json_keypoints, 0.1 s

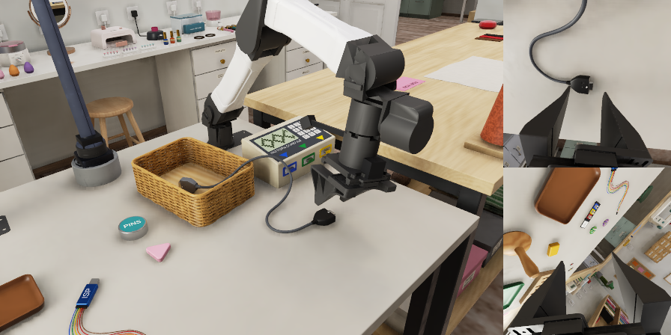R 291 -324 126, 78 16 -61, 28 78 56, 75. L 455 276 45, -3 -16 -99, 25 96 -16, 52. Camera 844 -187 448, -70 52 -49, 61 79 -4
{"right": {"points": [197.8, -343.4, 198.8, 277.8, -361.4, 99.2, 304.0, -287.0, 152.1]}, "left": {"points": [458.6, 295.4, 163.4, 464.0, 310.8, 39.1, 446.1, 242.0, 50.7]}}

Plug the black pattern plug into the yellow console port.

{"left": {"points": [460.8, 295.2, 160.7, 478.5, 303.8, 37.0, 434.2, 248.6, 47.6]}}
